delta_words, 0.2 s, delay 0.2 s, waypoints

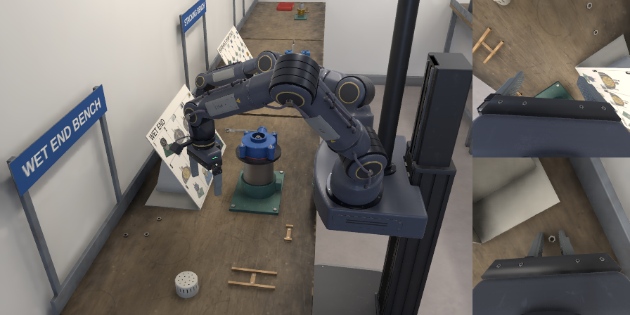R -198 872 1627, -23 91 -35, -84 0 55, 31. L -108 706 1032, 0 100 0, -59 0 81, 110. Base. Camera 888, -2 52 85, 100 3 0

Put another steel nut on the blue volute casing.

R near 1 close 21 L right 1 near 1 tipaway 0 B500500500
